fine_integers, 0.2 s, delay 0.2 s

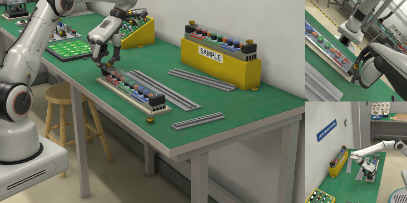R 564 138 58, -1 0 -100, -100 4 1, 7, tips 19 46 154, 27 83 157, 9 64 89, -14 61 80, -31 59 73. Base. Camera -588 -1281 688, 64 66 -39, 71 -71 -3
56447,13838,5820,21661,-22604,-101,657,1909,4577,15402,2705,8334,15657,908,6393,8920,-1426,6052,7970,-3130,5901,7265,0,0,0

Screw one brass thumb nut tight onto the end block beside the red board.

56449,13924,5806,21604,-22657,-100,1448,1961,3918,15412,2690,9186,15675,908,6293,9120,-1426,5952,8170,-3130,5801,7465,13,3,-1
